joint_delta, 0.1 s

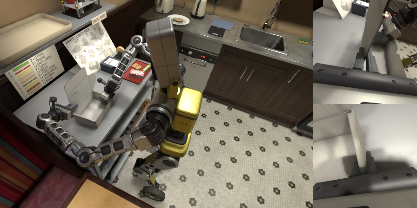R joints 105 21 -124 107 -115 58 -83, 484 -73 25, 45 -1 -89, -1 -100 0, 9. L joints 63 33 -51 61 122 -79 104, 555 107 129, -4 -91 -41, -100 4 1, 7. Torso joints 401. Base. Camera -33 612 938, 14 -64 -75, -95 -30 9

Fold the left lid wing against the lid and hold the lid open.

R500501499503491499505492 L498502500506499505504493 B500500500
